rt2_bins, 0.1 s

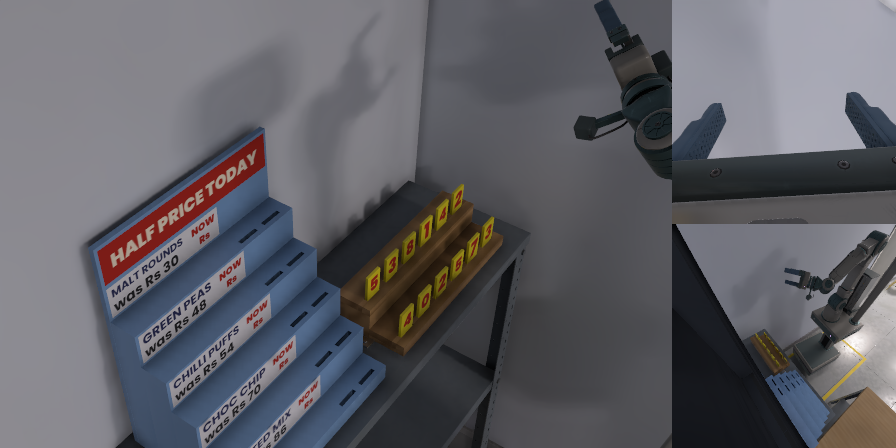R 472 -99 523, 73 -67 9, 30 44 85, 110. Camera 1 970 1121, 52 -55 -65, -72 -69 0

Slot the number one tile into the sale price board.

0 131 132 123 122 133 133 0
